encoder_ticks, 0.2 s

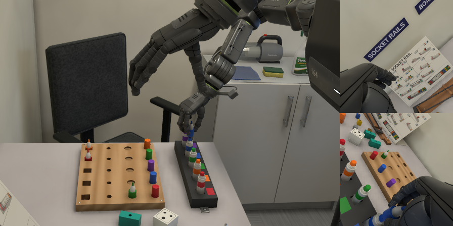R joints 59 83 -104 129 19 -34 59, 365 -269 122, 0 0 -100, 92 40 0, 16, tips 13 25 104, 20 53 105, 5 54 105, -8 34 52, -18 34 47. L joints -24 132 34 107 101 -54 46, 529 265 486, 0 0 -100, -100 0 0, 81, tips 13 10 103, 18 -89 104, 3 -90 105, -11 -90 102, -24 -88 86. Torso joints 838. Base. Camera 621 836 720, -15 -89 -43, -99 13 7
2724,2988,869,3521,2269,1665,2716,16,13,25,104,20,53,105,5,54,105,-8,34,52,-18,34,47,1778,3548,2434,3267,3201,1439,2567,81,13,10,103,18,-89,104,3,-90,105,-11,-90,102,-24,-88,86,838,0,0,2048

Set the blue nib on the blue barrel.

2720,2987,867,3515,2264,1680,2717,1,13,28,104,19,52,104,5,53,104,-8,34,52,-18,34,47,1778,3547,2434,3268,3200,1438,2567,81,13,10,103,18,-89,104,3,-90,105,-11,-90,102,-24,-88,86,838,0,0,2048
